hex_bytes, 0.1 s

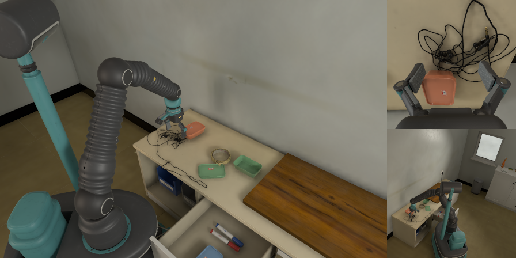R -122 841 1065, 0 100 0, -73 0 68, 96. Camera 1282, -3 61 79, 100 4 0

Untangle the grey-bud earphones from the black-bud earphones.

84C7DF7D98007FE6AB6AD
